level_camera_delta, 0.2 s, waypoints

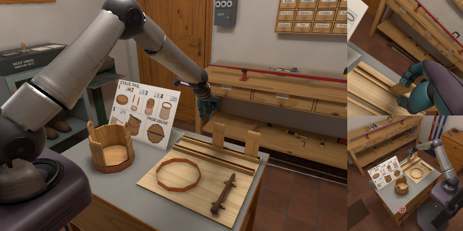R 120 457 879, -1 100 0, 52 0 86, 23, tips 14 28 124, 24 66 125, 6 66 125, -10 40 66, -21 39 60. Base. Camera 669, -2 46 89, 100 3 0

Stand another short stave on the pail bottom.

R563522523500502500501t500500500i500500500m500500500r500500500l500500500 B500500500
